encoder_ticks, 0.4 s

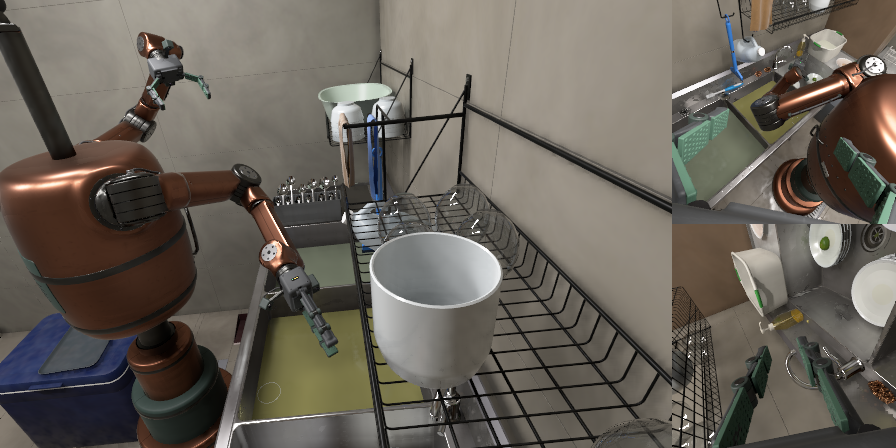R joints 83 -10 140 123 -111 4 -30, 186 -666 462, -27 -90 -33, 19 29 -94, 40. L joints 77 59 -20 102 -51 90 -25, 366 72 894, -10 -77 -63, -98 17 -5, 138. Torso joints 550. Camera -169 -1090 1051, 61 63 -48, 67 -73 -9
2990,1932,3644,3443,790,2090,1712,40,2920,2717,1821,3212,1467,3067,1767,138,550

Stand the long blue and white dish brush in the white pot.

3089,1925,3626,3383,827,1873,1735,40,2920,2717,1821,3212,1467,3067,1767,138,549
